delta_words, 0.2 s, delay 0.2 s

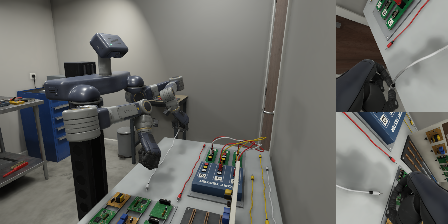R -91 430 761, -39 90 -20, 79 21 -58, 0, tips 18 42 103, 20 51 104, 7 45 62, -10 43 56, -21 38 54. L 62 429 1192, -20 89 41, -95 -28 14, 0, tips 17 -37 106, 19 -58 108, 6 -43 65, -9 -41 58, -20 -38 54. Base. Camera 508, 0 26 97, 100 0 0

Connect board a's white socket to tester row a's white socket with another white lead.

R right 9 up 8 away 1 tipaway 2 cw 1 tipright 1t503519484i505482485m500500500r500499500l501500500 L right 6 up 8 near 6 tipnear 2 tipleft 1 open 1t505475481i506526479m500500501r500500500l500500500
